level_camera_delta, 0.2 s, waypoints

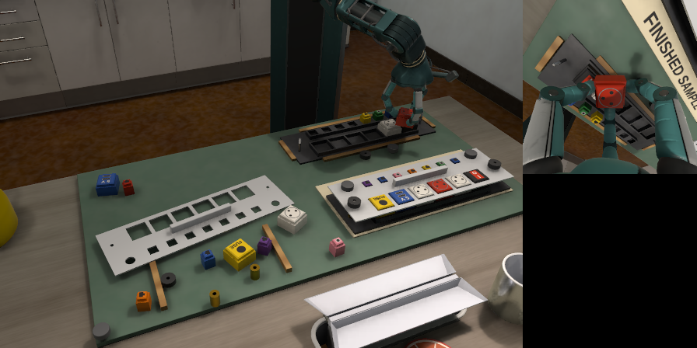R 368 615 1058, 2 100 0, -78 2 -63, 41, tips 0 -31 151, 28 16 152, -20 12 149. Base. Camera 1457, 0 61 79, 100 1 0

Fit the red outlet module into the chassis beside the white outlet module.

R463500500500461500485t500525489i469479482m519489490 B500500500
